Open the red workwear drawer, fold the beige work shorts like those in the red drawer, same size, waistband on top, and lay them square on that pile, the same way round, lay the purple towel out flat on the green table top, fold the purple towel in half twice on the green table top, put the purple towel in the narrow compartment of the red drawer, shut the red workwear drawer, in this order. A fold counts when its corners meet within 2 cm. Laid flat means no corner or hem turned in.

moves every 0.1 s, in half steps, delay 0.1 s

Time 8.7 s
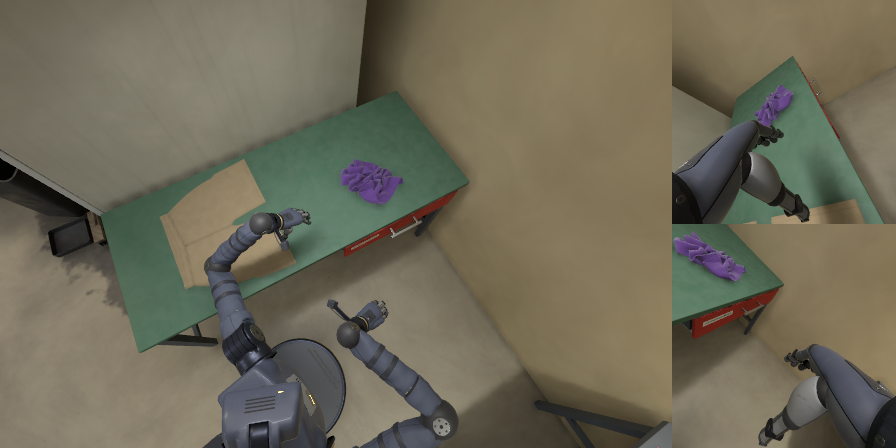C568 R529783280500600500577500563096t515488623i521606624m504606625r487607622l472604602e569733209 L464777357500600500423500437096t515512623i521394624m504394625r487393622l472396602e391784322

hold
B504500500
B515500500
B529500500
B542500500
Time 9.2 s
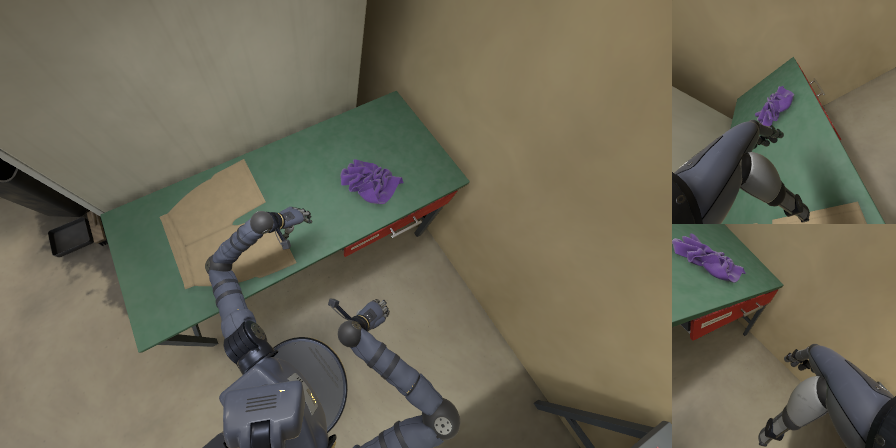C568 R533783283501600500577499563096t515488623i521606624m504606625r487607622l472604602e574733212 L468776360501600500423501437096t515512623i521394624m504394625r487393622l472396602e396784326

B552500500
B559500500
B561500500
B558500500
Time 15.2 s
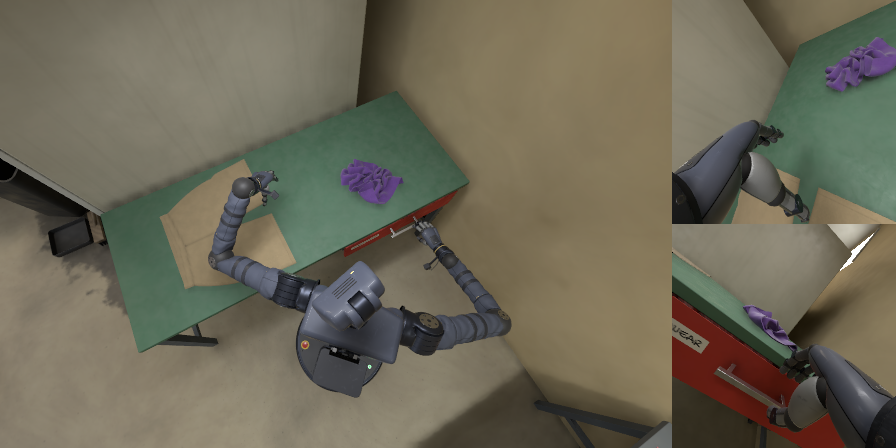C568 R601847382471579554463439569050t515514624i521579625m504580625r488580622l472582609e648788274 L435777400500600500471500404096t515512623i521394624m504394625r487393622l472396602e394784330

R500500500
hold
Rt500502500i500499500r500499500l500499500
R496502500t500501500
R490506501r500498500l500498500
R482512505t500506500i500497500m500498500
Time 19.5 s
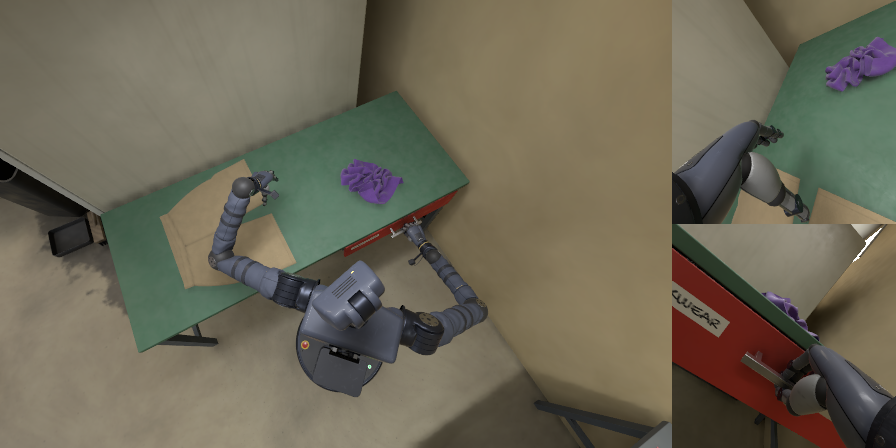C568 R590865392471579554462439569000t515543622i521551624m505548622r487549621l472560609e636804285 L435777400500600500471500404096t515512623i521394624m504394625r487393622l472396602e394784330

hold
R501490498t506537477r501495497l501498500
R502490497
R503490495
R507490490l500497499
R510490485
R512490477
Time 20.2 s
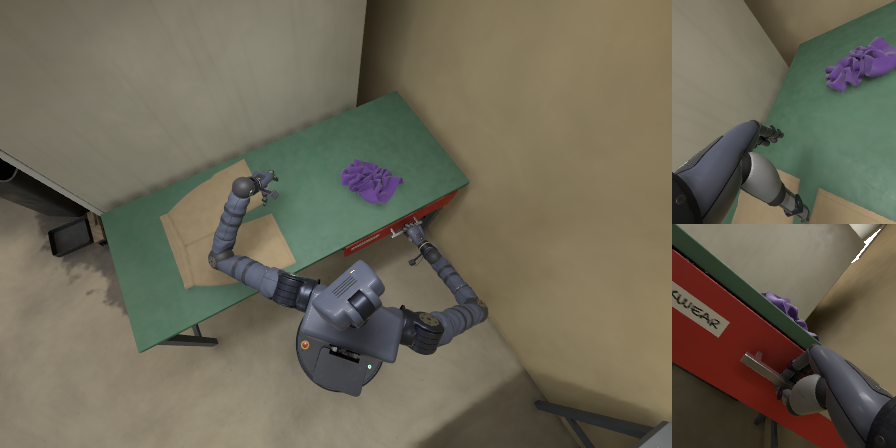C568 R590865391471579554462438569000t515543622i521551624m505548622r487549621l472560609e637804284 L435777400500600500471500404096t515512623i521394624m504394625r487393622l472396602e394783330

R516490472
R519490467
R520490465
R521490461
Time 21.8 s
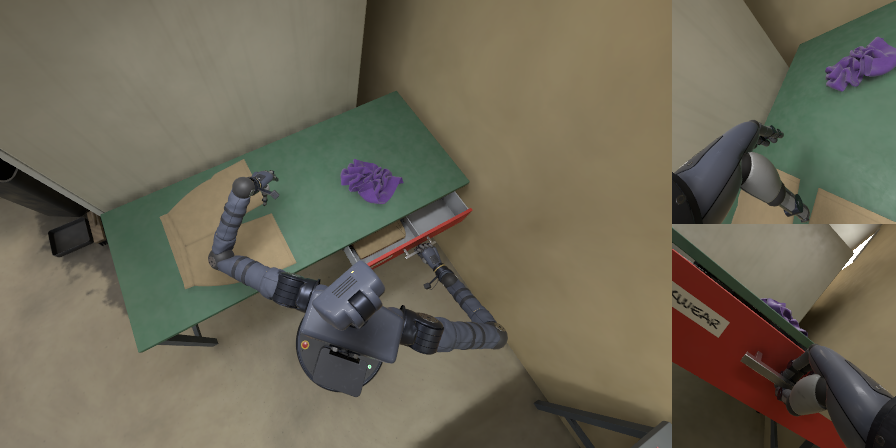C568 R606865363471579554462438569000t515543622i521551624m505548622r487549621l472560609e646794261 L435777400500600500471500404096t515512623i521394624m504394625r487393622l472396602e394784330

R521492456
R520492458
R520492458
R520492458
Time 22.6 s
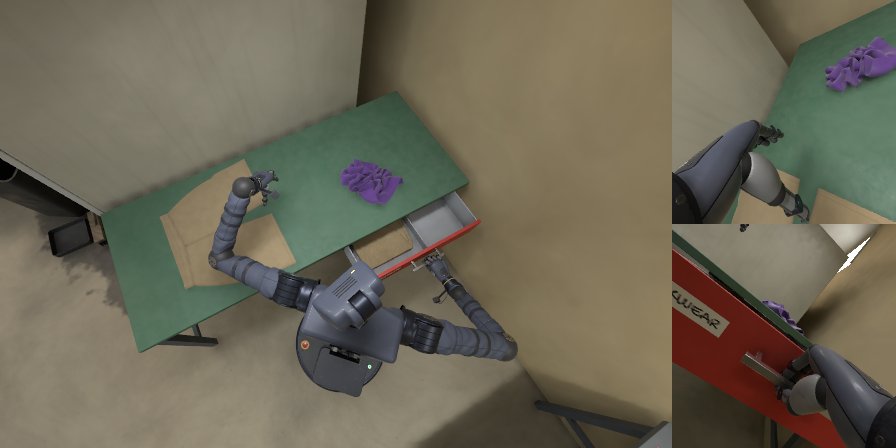C568 R614865348471579554462438569000t515543622i521551624m505548622r487549621l472560609e648787252 L435777400500600500471500404096t515512623i521394624m504394625r487393622l472396602e394784330

R520492458
R521492456
R519492455
R518492457
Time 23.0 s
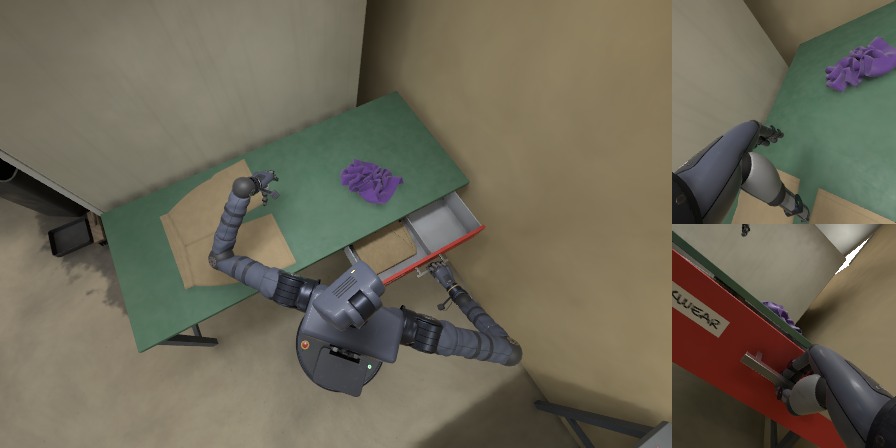C568 R618865340471579554462438569000t515543622i521551624m505548622r487549621l472560609e649783248 L435777400500600500471500404096t515512623i521394624m504394625r487393622l472396602e394784330

R518492461
R515492467
R512492470
R510492473
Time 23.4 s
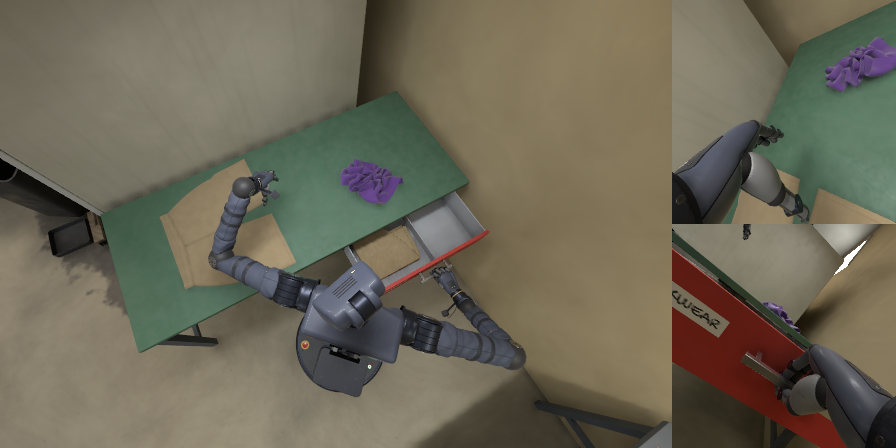C568 R621865334471579554462438569000t515543622i521551624m505548622r487549621l472560609e650780246 L435777400500600500471500404096t515512623i521394624m504394625r487393622l472396602e394784330

R508492477
R504492483
R501492487
hold
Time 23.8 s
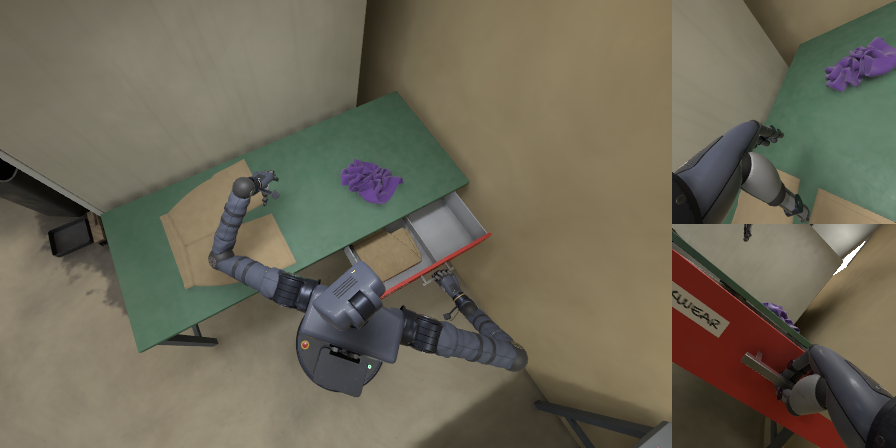C568 R623865332470579554462438569000t515543622i521551624m505548622r487549621l472560609e650779245 L435777400500600500471500404096t515512623i521394624m504394625r487393622l472396602e394784330

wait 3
R502492489
R504492483
R506492480
R506492480
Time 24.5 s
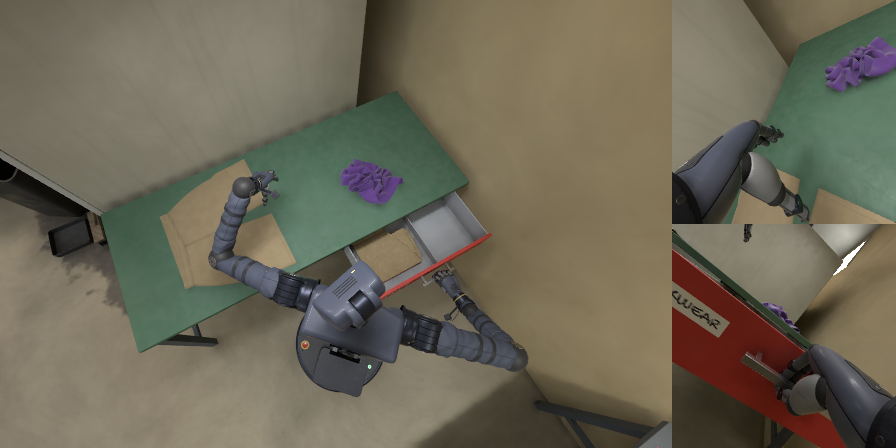C568 R623865331471579554462438569000t515543622i521551624m505548622r487549621l472560609e650778245 L435777400500600500471500404096t515512623i521394624m504394625r487393622l472396602e394784330

R505492482
R505492482
R505492482
R505492482
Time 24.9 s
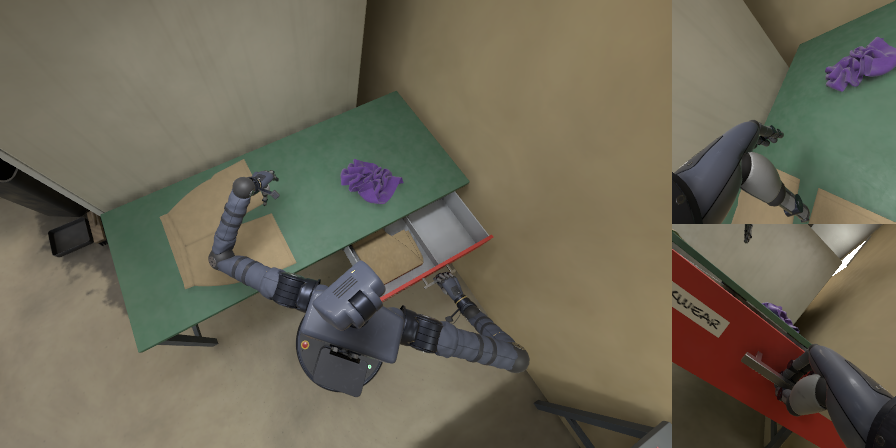C568 R624865328470579554462438569000t515543622i521551624m505548622r487549621l472560609e650777244 L435777400500600500471500404096t515512623i521394624m504394625r487393622l472396602e394784330

R505492482
R505492482
R505492482
R505492482
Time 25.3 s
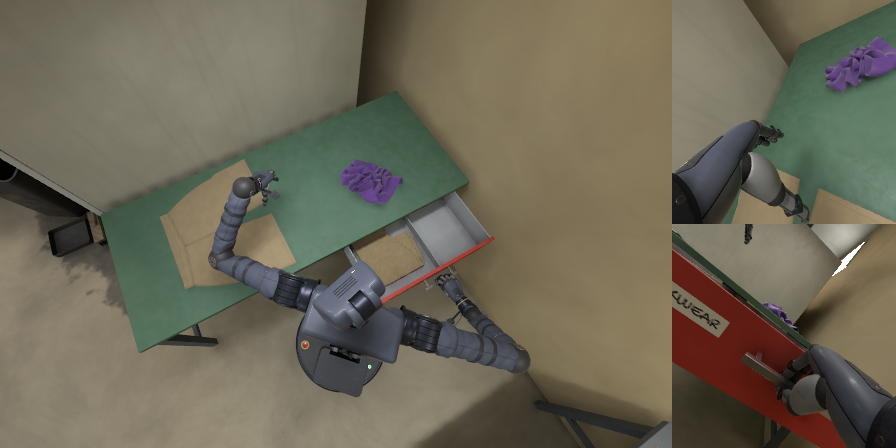C568 R626865326470579554462438569000t515543622i521551624m505548622r487549621l472560609e650776244 L435777400500600500471500404096t515512623i521394624m504394625r487393622l472396602e394784330

R505492482
R506492480
R506492480
R505492482
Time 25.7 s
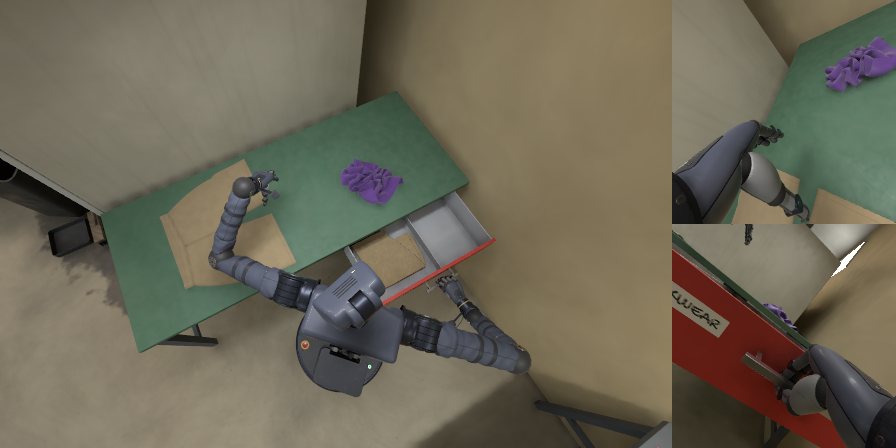C568 R627865324470579554462438569000t515543622i521551624m505548622r487549621l472560609e650775243 L435777400500600500471500404096t515512623i521394624m504394625r487393622l472396602e394784330

R505492482
R505492482
R505492482
R505492482
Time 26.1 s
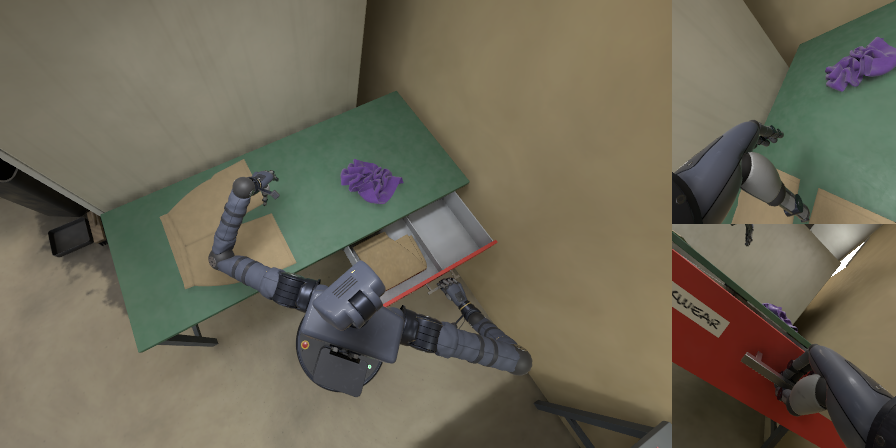C568 R628865322470579554462438569000t515543622i521551624m505548622r487549621l472560609e650774243 L435777400500600500471500404096t515512623i521394624m504394625r487393622l472396602e394784330

R505492482
R506492480
R506492480
R506492480
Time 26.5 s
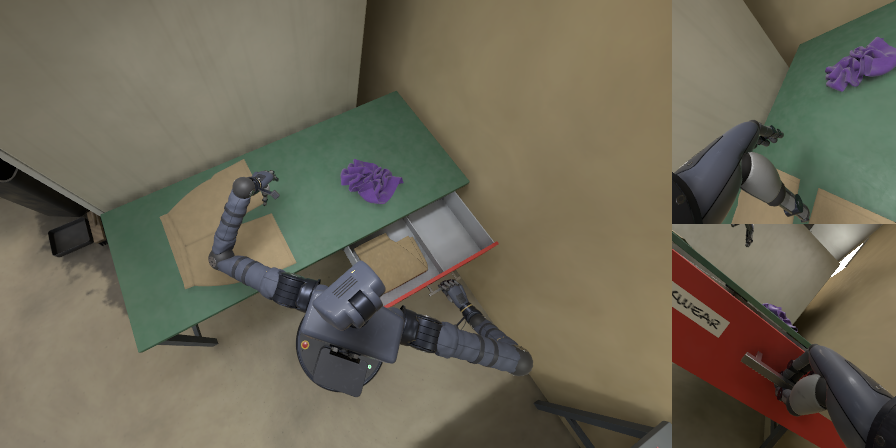C568 R629865320470578554462438569000t515543622i521551624m505548622r487549621l472560609e650774242 L435777400500600500471500404096t515512623i521394624m504394625r487393622l472396602e394784330

R505492482
R505492482
R505492482
R506492480
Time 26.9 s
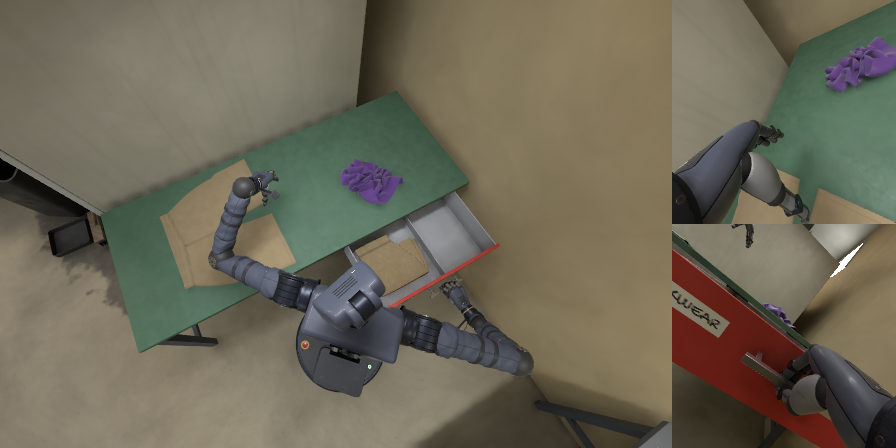C568 R630865317470579554462438569000t515543622i521551624m505548622r487549621l472560609e650773242 L435777400500600500471500404096t515512623i521394624m504394625r487393622l472396602e394784330

R506492480
R505492482
R505492482
R505492482
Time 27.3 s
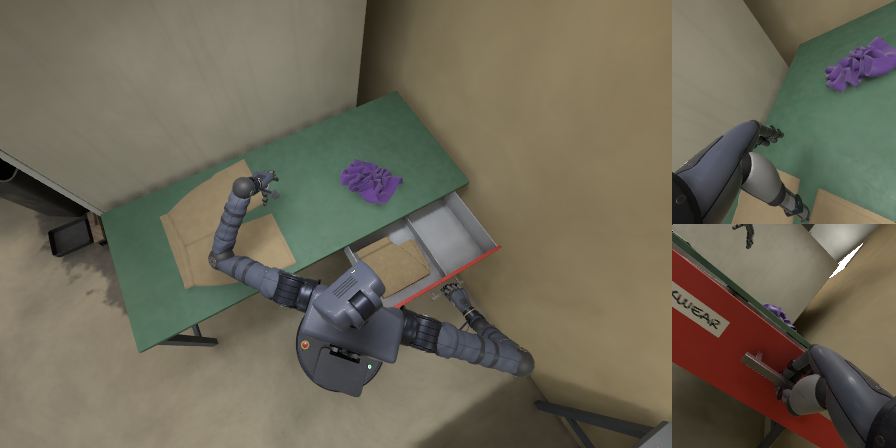C568 R632865315470578554462438569000t515543622i521551624m505548622r487549621l472560609e650772242 L435777400500600500471500404096t515512623i521394624m504394625r487393622l472396602e394784330

R506492480
R506492480
R506492480
R505492482
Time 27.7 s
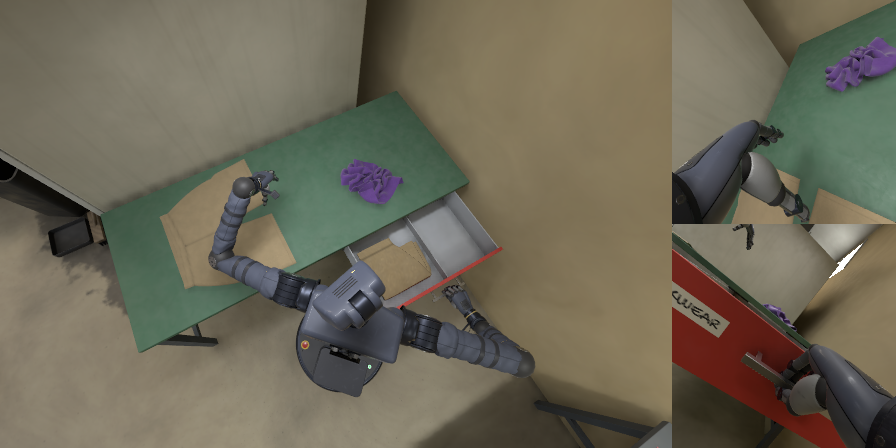C568 R633865313470579554462438569000t515543622i521551624m505548622r487549621l472560609e650771241 L435777400500600500471500404096t515512623i521394624m504394625r487393622l472396602e394784330

R505492482
R505490482
R506490480
R506492480
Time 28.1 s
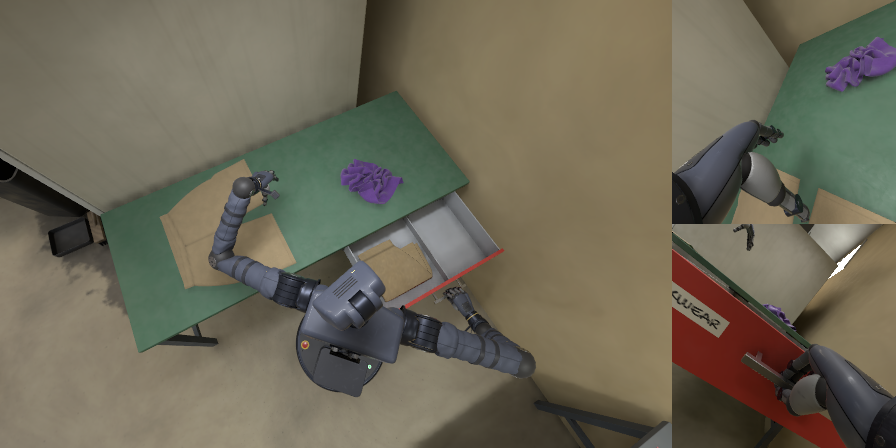C568 R634865311470579554462438569000t515543622i521551624m505548622r487549621l472560609e650771241 L435777400500600500471500404096t515512623i521394624m504394625r487393622l472396602e394784330

R506492480
R506490480
R505492482
R505492482
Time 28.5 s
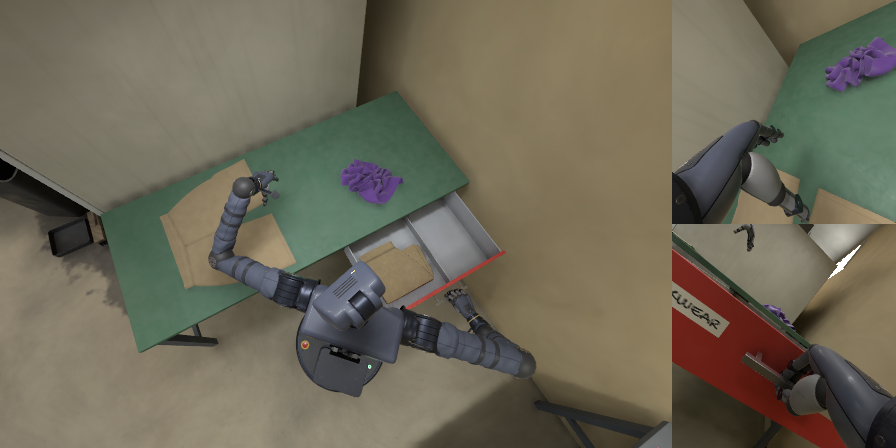C568 R635865308470579554462438569000t515543622i521551624m505548622r487549621l472560609e650770241 L435777400500600500471500404096t515512623i521394624m504394625r487393622l472396602e394784330

R505492482
R506492480
R506492480
R506492480
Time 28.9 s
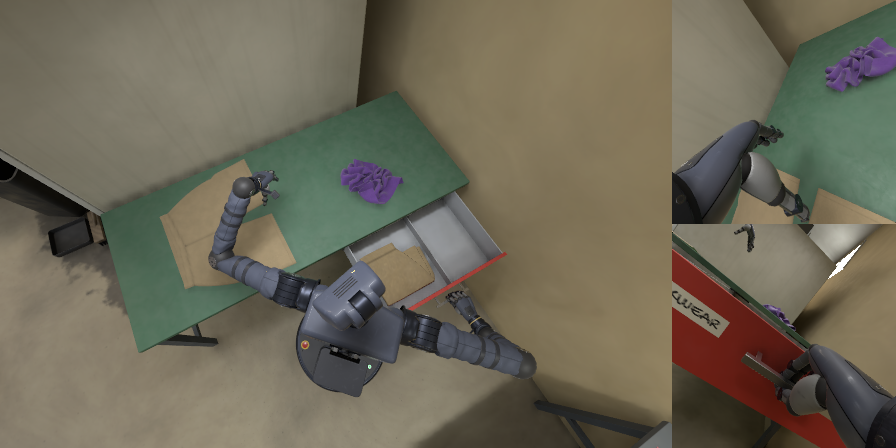C568 R636865306470578554462438569000t515543622i521551624m505548622r487549621l472560609e650770240 L435777400500600500471500404096t515512623i521394624m504394625r487393622l472396602e394784330

R506492480
R506492480
R505492482
R505492482
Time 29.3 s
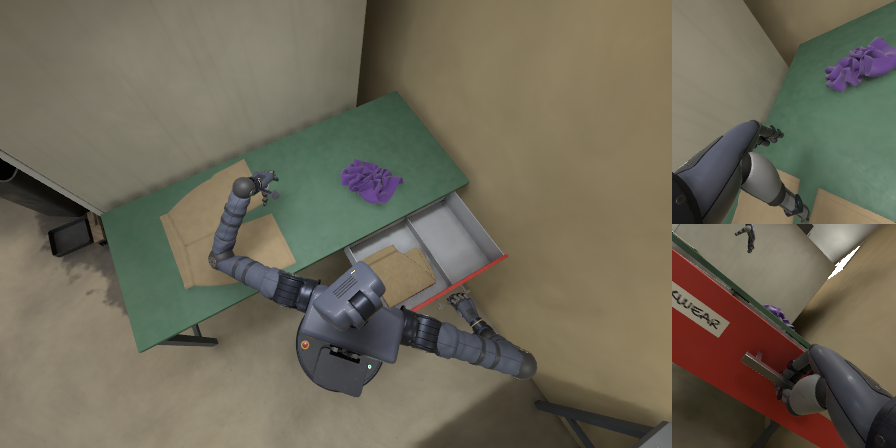C568 R638865304470578554462438569000t515543622i521551624m505548622r487549621l472560609e650770240 L435777400500600500471500404096t515512623i521394624m504394625r487393622l472396602e394784330

R505492482
R506492480
R506492480
R506492480
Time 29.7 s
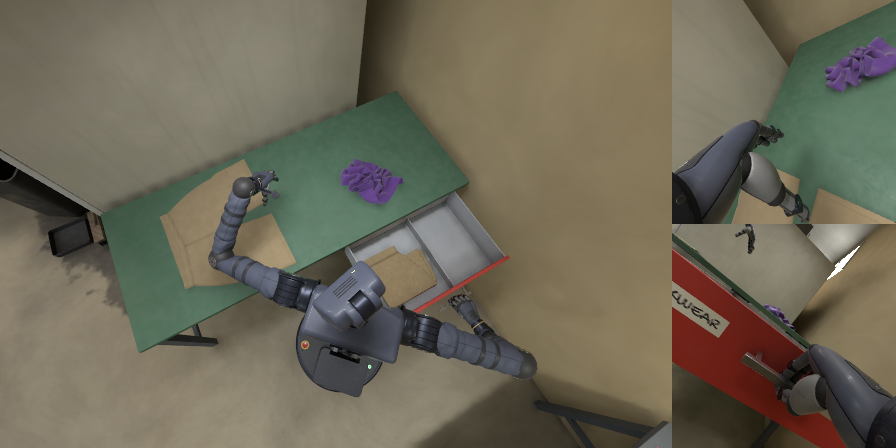C568 R639865302470578555462438569000t515543622i521551624m505548622r487549621l472560609e650770240 L435777400500600500471500404096t515512623i521394624m504394625r487393622l472396602e394784330

R508492477
R510492473t506536478
R499498497500500500500
Rr501494497
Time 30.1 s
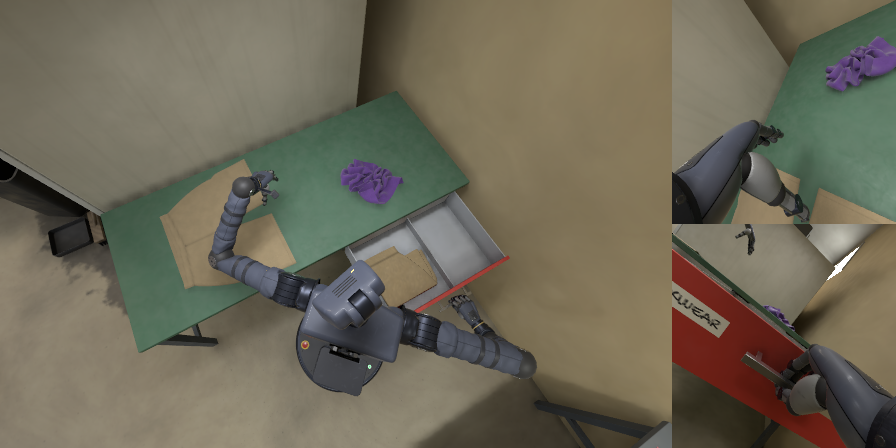C568 R639865302470578555462438569000t515544622i521552625m505549623r487550622l472561609e650770240 L435777400500600500471500404096t515512623i521394624m504394625r487393622l472396602e394784330

Rt506536478
hold
R499496494 L496502500
R498498499500500500500
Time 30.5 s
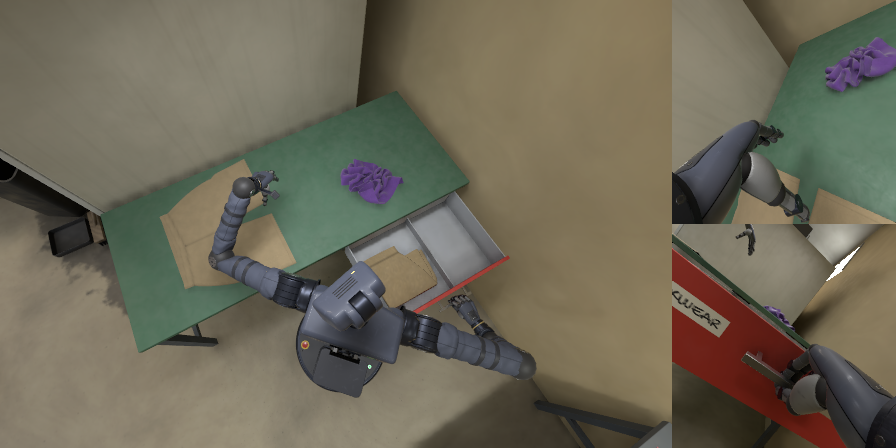C568 R639866303470578555462438568000t515544622i521552624m505548622r487549621l472560609e650770240 L435777400500600500470500404096t515512623i521394624m504394625r487393622l472396602e394784330

hold
hold
hold
Rt505529484i499483492m500496498r501497499
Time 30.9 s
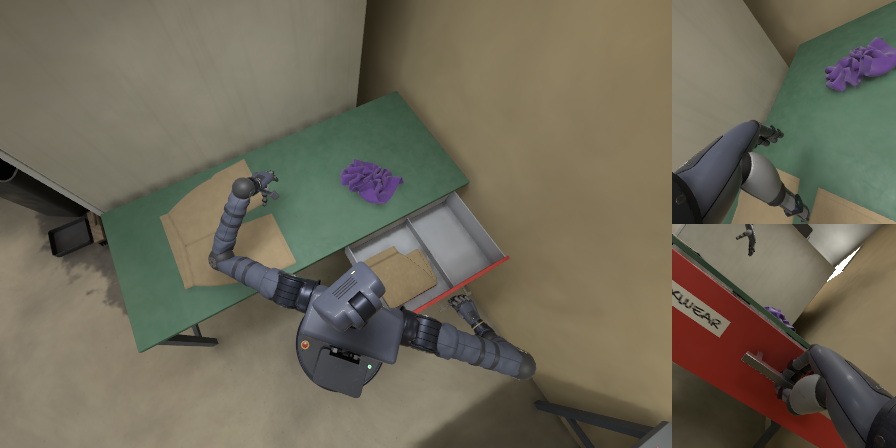C568 R639866303469578555462437568000t515544622i521552624m505548622r487548621l472559609e650771240 L435777399500600500471500404096t515512623i521394624m504394625r487393622l472396602e394784330

Rt502512495i500493497m500498499r500499500l500499500
Rt500499500i500501500m500501500r500501500l500501500
Rt500498500i501502500m500503500r500502500l500502500
Rt500497499i500504500m500504500r500504500l500503500
Rt500496499i500504500m500505500r500505500l500505500
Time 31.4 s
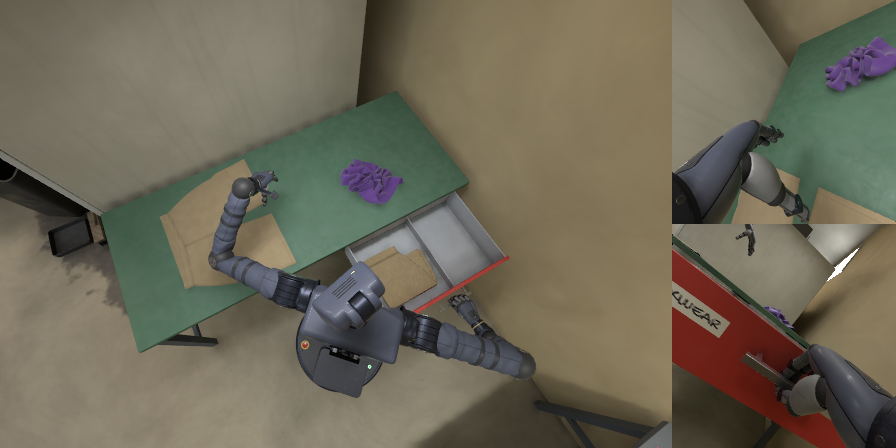C568 R638865303469578555462437568000t515541623i521554625m505550622r488550621l472561609e650771240 L435777399500600500471500404096t515512623i521394624m504394625r487393622l472396602e394784330

Rt500487501i500512501m500513502r500514500l500509500
Rt500482502i500516500m500519502r500518500l500513500
Ri500513500m499516502
Rt500492501i500507500r500510501
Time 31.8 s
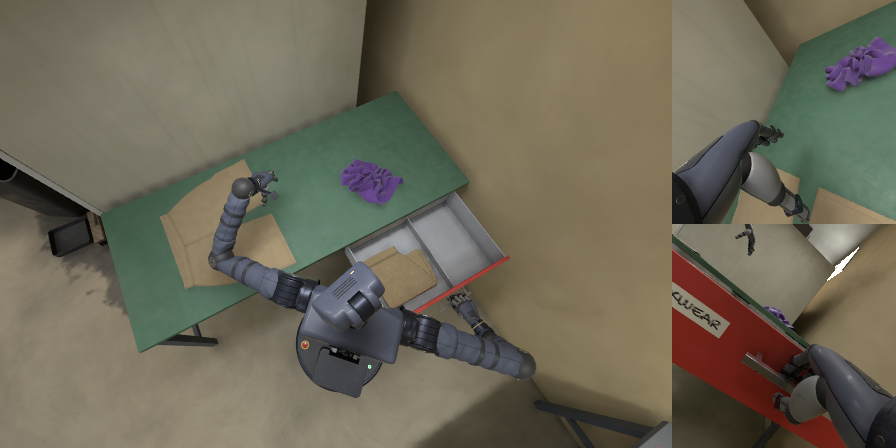C568 R638865303469578555462437568026t515526624i521568625m505567624r487566621l472573609e650770240 L435777399500600500471500404096t515512623i521394624m504394625r487393622l472396602e394784330

hold
Rm499503501r500503500l501500500
R500500500t500499500i500501500
hold
R499500502m500503500
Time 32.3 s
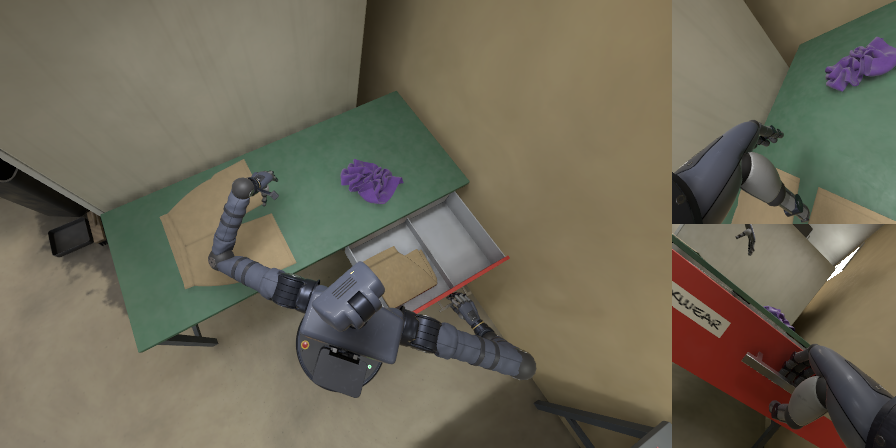C568 R638866302470578555462437568037t515521624i521573625m504572625r487574621l473576609e650770240 L435777399500600500471500404096t515512623i521394624m504394625r487393622l472396602e394784330

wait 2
R503494495m500503501
R507486485t500499500i500501500m500504501r500501500l500501500
R514476475
R518464469t500497500i500503500r500503500l500503500
R519446467498502499500i500502500r500502500
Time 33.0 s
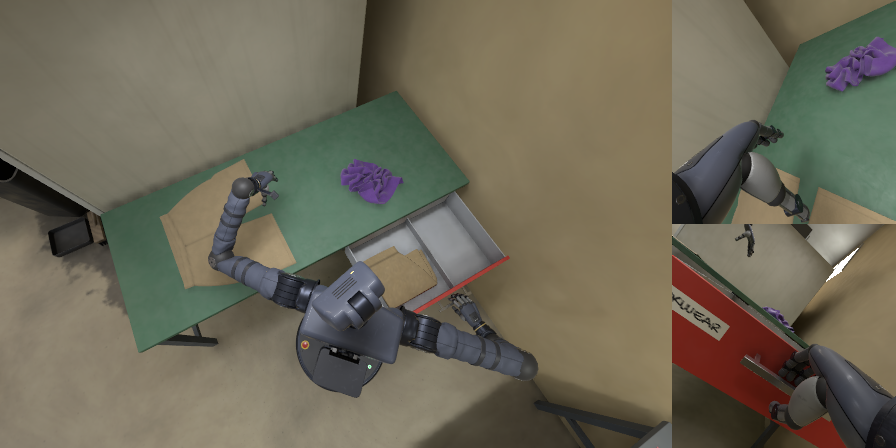C568 R640862299470578555462437568040t515520624i521574625m504576626r487574621l473576609e651765239 L435777399500600500471500404096t515512623i521394624m504394625r487393622l472396602e394784330

R516428472495506497500t500496500i500504500m500502499r500504500l500504500
R504416486489510495500 L500500500
R494412501485512493500t500496500i500504500m500504500r500504500l499503500
R487410508483514494500l499503500
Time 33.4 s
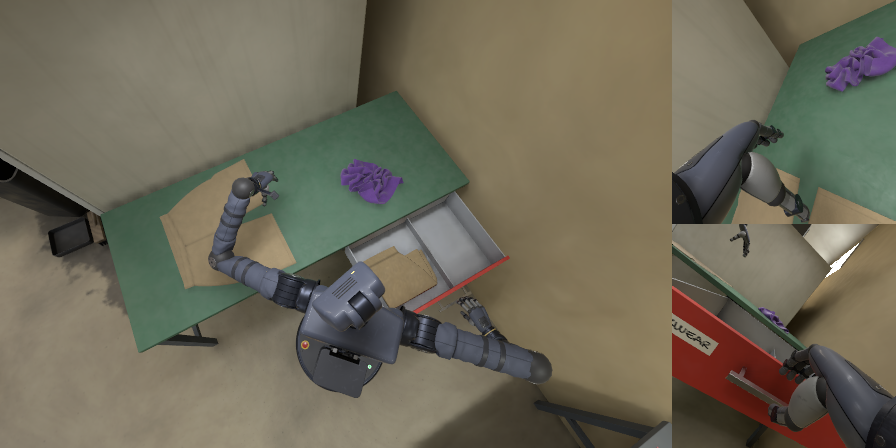C568 R643846294475582552464443574047t515516624i521578625m504578625r487579621l473581609e650743239 L435777399500600500471500404096t515512623i521394624m504394625r487393622l472396602e394784330

R485410512481516492500t500496500i500503500m500504500r500503500l500503500
R483412515481516492500t500496500i500504500m500504500r500504500l500504500
R479414522478518493500
R472420532477520495500t501497500i500503500m500503500r500503500l500503500
